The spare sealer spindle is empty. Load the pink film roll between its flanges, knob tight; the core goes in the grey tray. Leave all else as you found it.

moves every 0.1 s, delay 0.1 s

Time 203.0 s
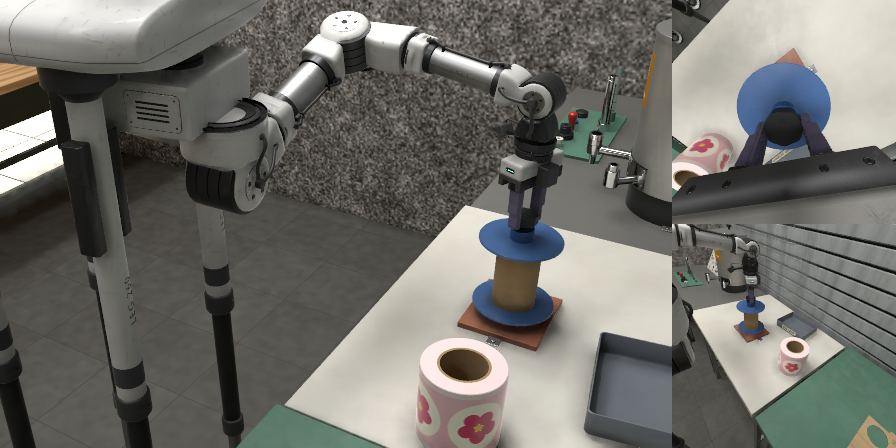C529 R584662552501600500580499560046e505596597

R500501501500528501500
R500501501500548501500e502512504
R500501500500561501500
R500499499500563500500e502513504
R500500499500563500500
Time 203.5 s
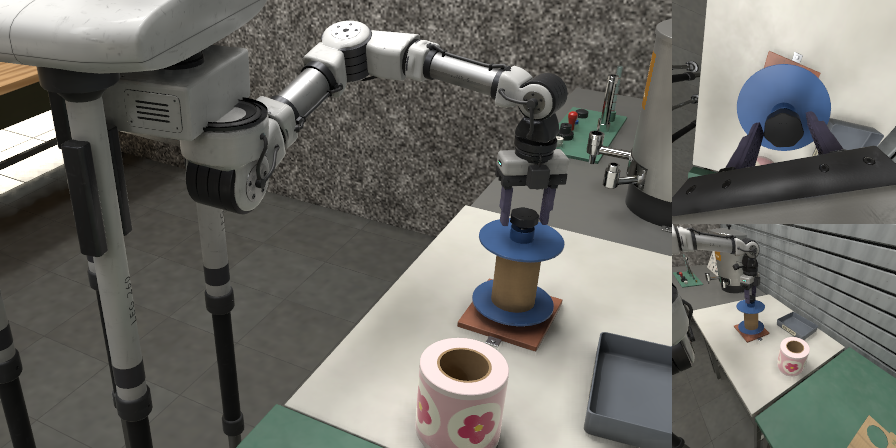C529 R584663552500600500599500486061e506602599

R500500500500562500500e502512503
R500501500500562500500
R500499500499562500500e501510502
R500500500500563500500
R500500500500563500500e502510501
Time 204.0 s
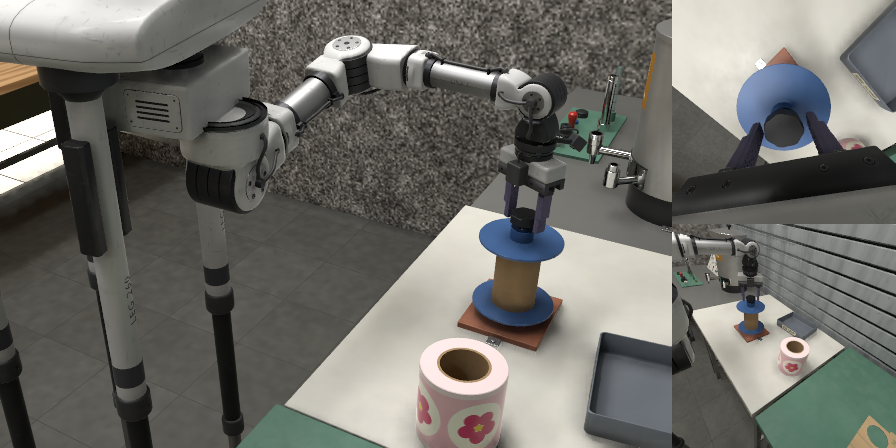C529 R584663552500600500534500406061e506608600

R500500499500563500500
R500500500500562500500e502509501
R500500500500562500500
R500500500500562500500e502506500
R501500500500563500500
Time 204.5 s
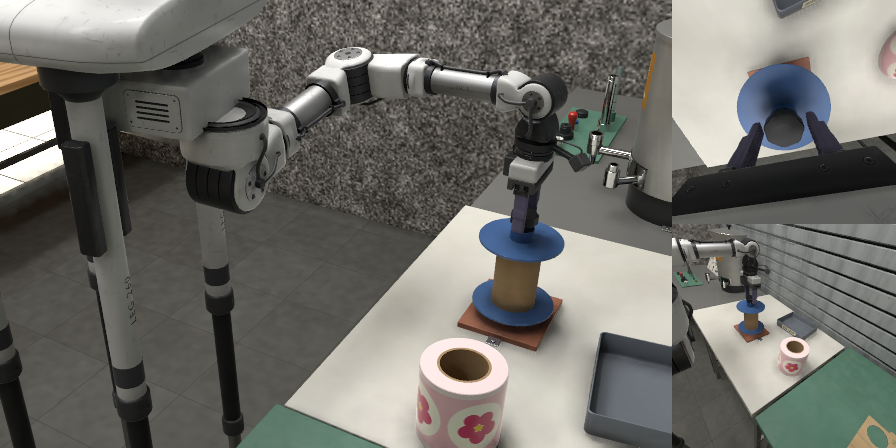C529 R584663552500600500433500426061e507613601

R500500500500563500500e502507500
R500501500500562500500
R500500500500562500500e500506501
R500500500499562500500
R500499500500563500500e501505500
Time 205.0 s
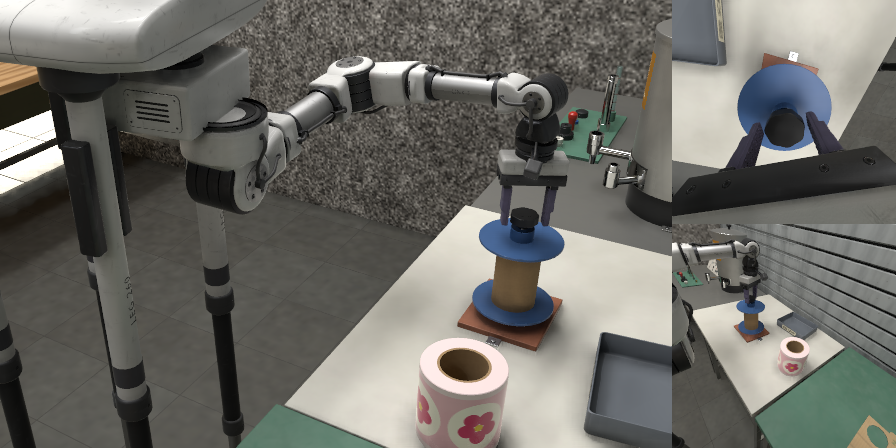C529 R584663552500600500403500525061e508617601

R500500500500563500500
R500500500500563500500e501505500
R500501500499562500500e501505500
R500500500499559500460
R500500500500545500460
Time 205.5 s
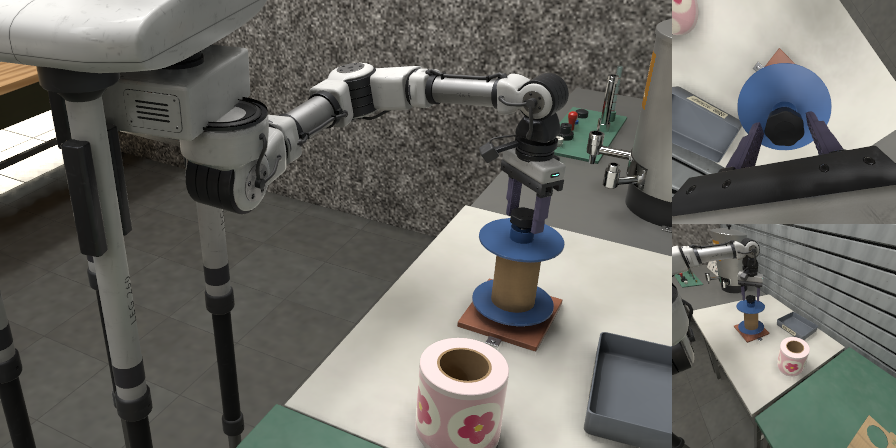C529 R584663552500600500476500597061e509620601

R500500500500527500460e500500500
R500500500500510500500
R500500500500495500460
R500500499500472500490
R500500499500451500490e499495500
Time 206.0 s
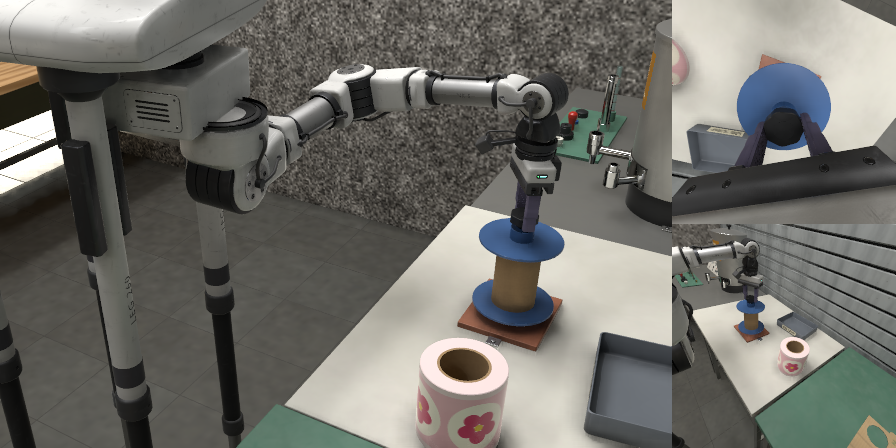C529 R584663552500600500485500599046e509620601

R500500499500439500490
R500500499500435500500e499494500
R500500499500435500500
R500500499501436500500e500492499
R500500499501436500500
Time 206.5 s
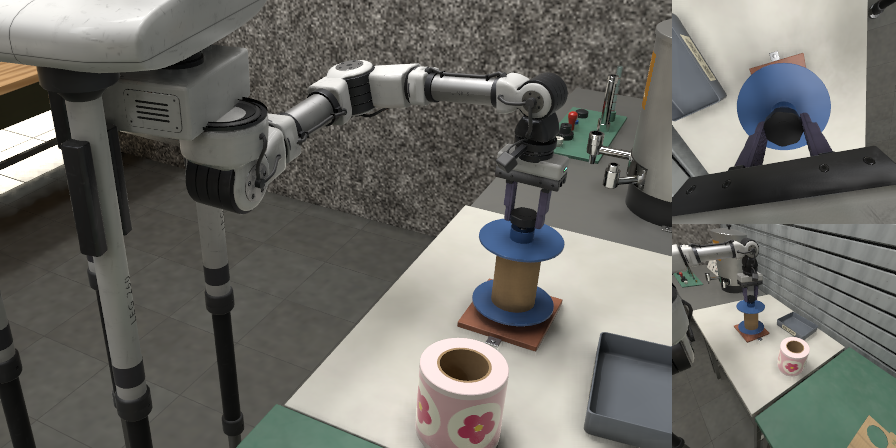C529 R584663552500600500406500533046e508618601

R501500499501435500500e499490499
R501500499501435500500
R501500499501436501500e500489498
R501500499500436501500
R501500499500436501500e501488497
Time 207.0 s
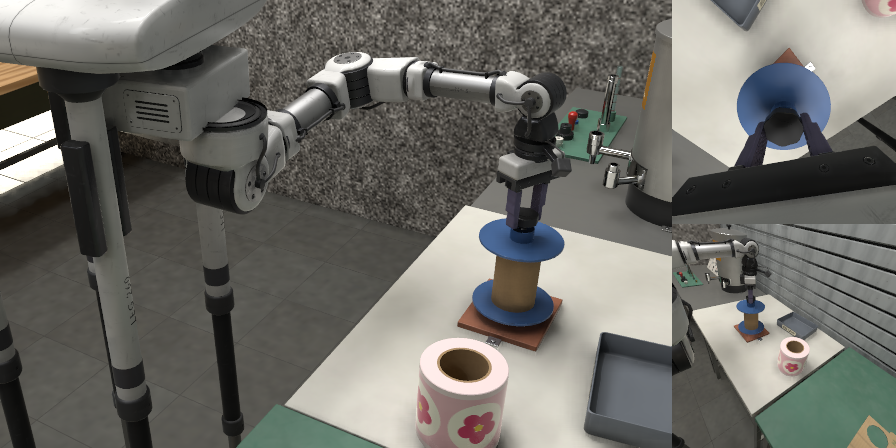C529 R584663552501600500429500430046e507614601

R501500499500435501500
R502500499500435501500e500487497
R502500499500435501500
R502500499500436500500e500488497
R502500500500436500500
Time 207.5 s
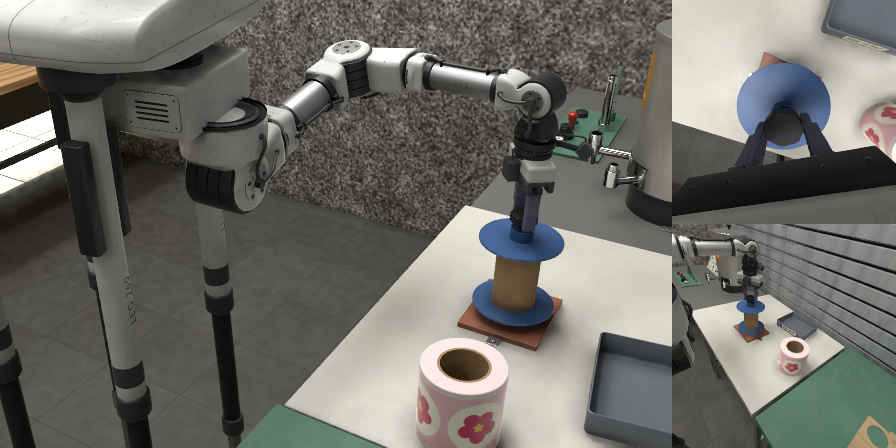C529 R584662552500600500531500405046e506608600

R502500500500436500500e499487497
R501500500500435500500
R501500500500435500500e499485496
R501500501500435501500
R501500501500436501500e500484494
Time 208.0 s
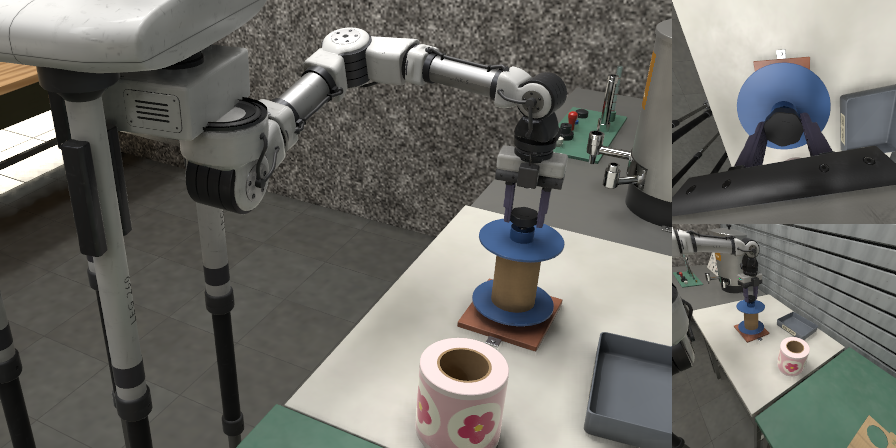C529 R584662552501600500599499486046e505602599

R501500501500436501500
R500500501501440501500e498483494
R500500501500460501500
R500500501500483501500
hold
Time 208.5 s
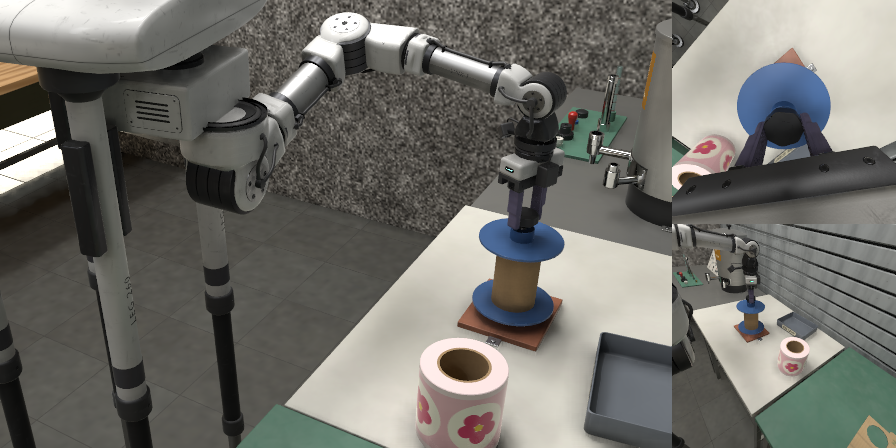C529 R584662552501600500580499561046e505596597

hold
R500500501500503501515
R500500501500509501500
R500500501500529501500
R500500501500549501500e502511503
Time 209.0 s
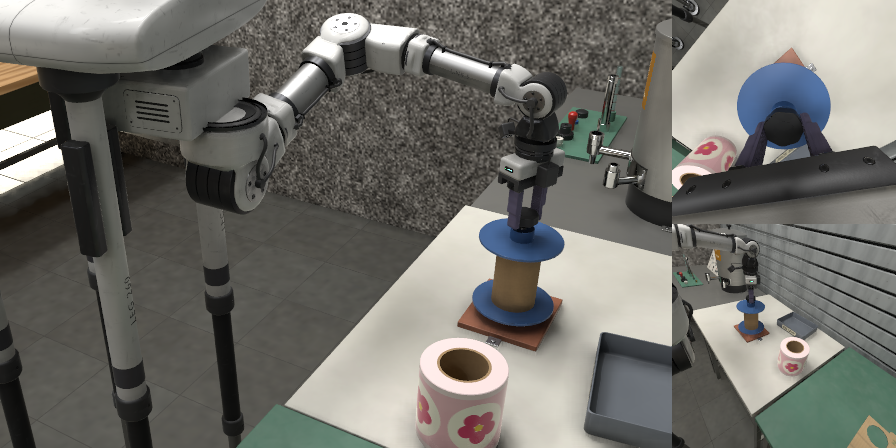C529 R584662552501600500588499547046e505598598

R500500501500561501500
R500500499500564500500e503513503
R500500499500564500500
R500500500500564500500e502512503
R500501500500563500500
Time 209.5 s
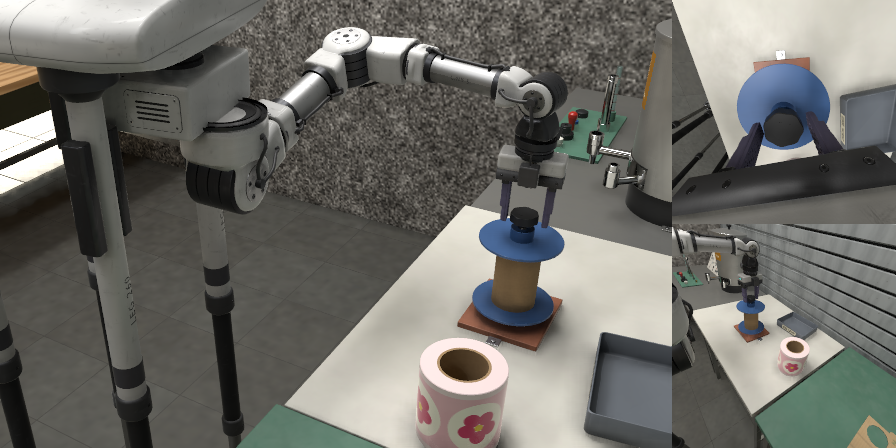C529 R584662552500600500583500444061e506605600

R500500500500563500500e502511502
R500500500500563500500
R500500500500564500500e502509501
R500501500500564500500
R500500499500564500500e502510501
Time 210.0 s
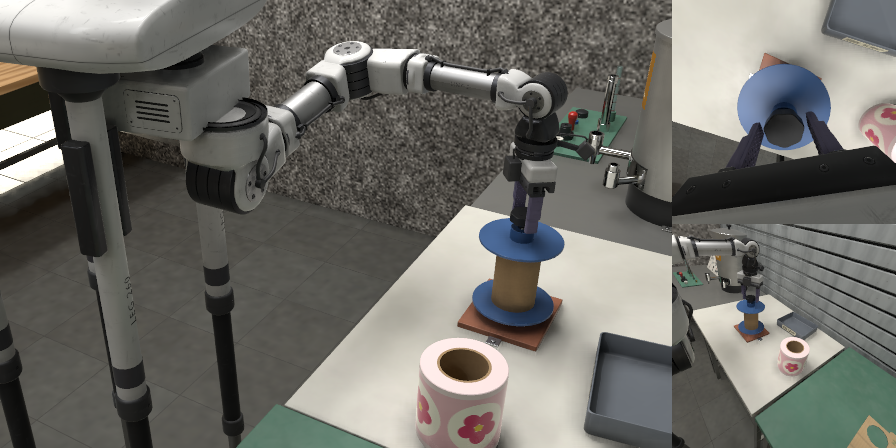C529 R584662552501600500488500401061e507611601

R500500499500563500500e503509500
R500500500500563500500
R500500500500563500500e502507500
R500500500500564500500
R500499500500564500500e500506501
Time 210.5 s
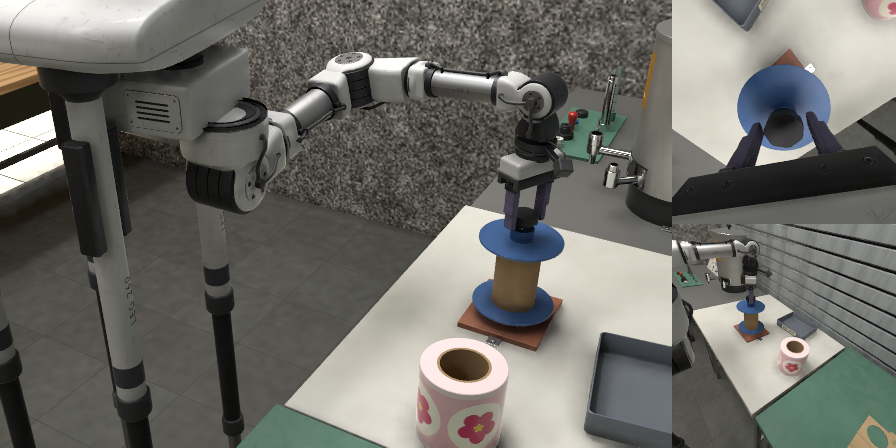C529 R584662552500600500406500466061e508615601

R500500500500563500500
R500500500500563500500e501505500
R500501500500563500500
R500500500500563500500e501505500
R500500500500564500500
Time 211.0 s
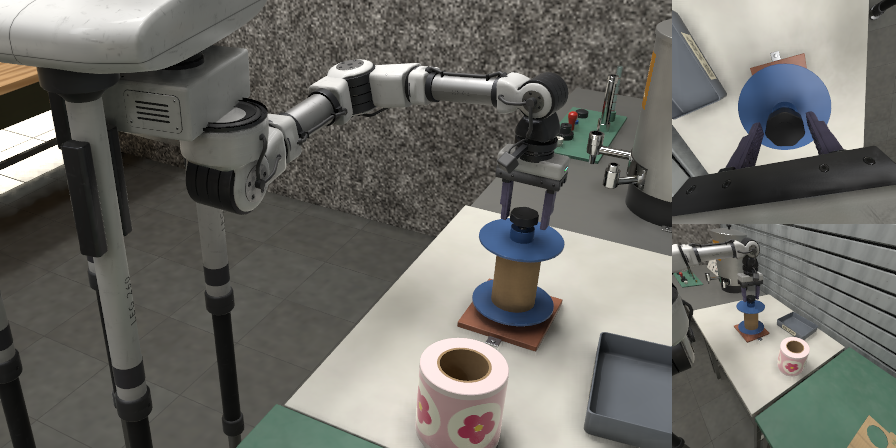C529 R584662552500600500427500568061e508619601

R500500500500564500500e501505500
R500500500499561500460
R500500500500545500460e500501500
R500500500500527500460
R500500500500510500460
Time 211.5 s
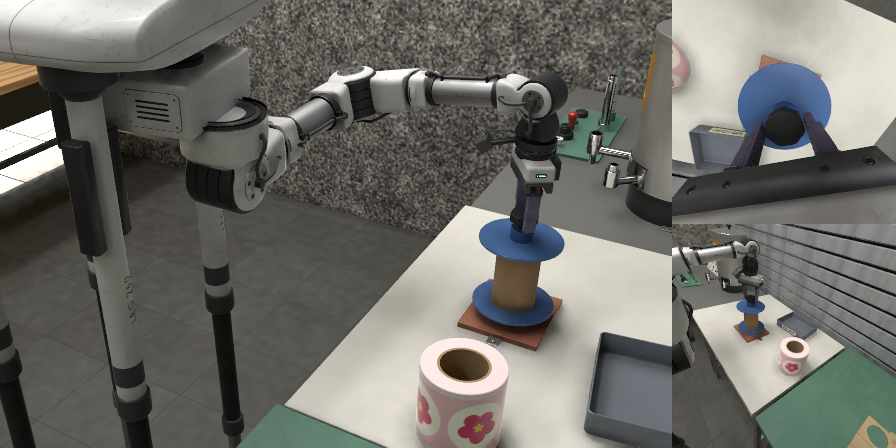C529 R584662552500600501505499600046e509621601

R501500499500496500490
R501499499500473500490
R501499499500453500490e499495500
R500499499500442500500
R500499499500440500500e499493500
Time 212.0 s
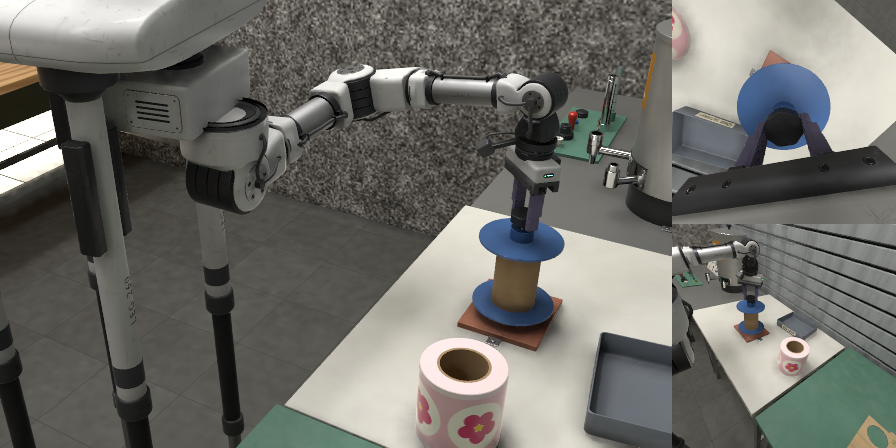C529 R584662552500600500456500590046e509620601

R501499499500439500500
R501499499500439500500e500492499
R501499499500439500500
R501498499500439500500e499490499
R501498499500439500500
